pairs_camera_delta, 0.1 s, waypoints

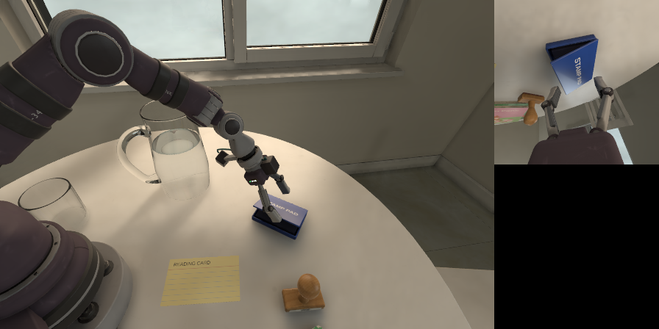R 66 75 433, 51 73 46, 35 -66 66, 59. Camera 395, 0 -76 -65

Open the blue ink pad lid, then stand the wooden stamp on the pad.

position x=-18 y=+0 z=-13 rotation rx=+14.5 ry=+4.5 rz=-2.2 grip=-25
